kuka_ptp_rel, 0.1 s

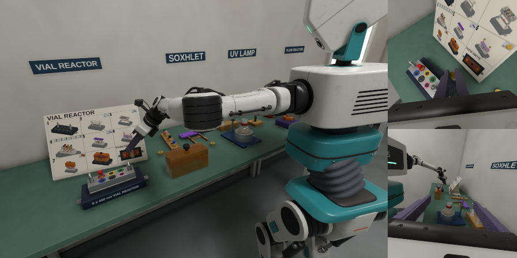R joints 34 38 -16 95 127 -80 117, 449 -102 1085, -8 99 -7, 100 8 3, 128. L joints 77 118 -88 106 -127 59 70, 275 766 954, 26 62 -74, 92 -39 -1, 16. Torso joints 350. Base. Camera -448 614 1331, 90 -17 -41, -20 -98 -5

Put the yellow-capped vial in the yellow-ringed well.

R: PTP_REL {A1 -0.05, A2 0.01, A3 0.02, A4 0.01, A5 0.01, A6 -0.01, A7 -0.04}
L: PTP_REL {A1 0.62, A2 0.95, A3 -0.50, A4 -2.23, A5 0.50, A6 -0.31, A7 -1.10}
L: GRIP(10.9)
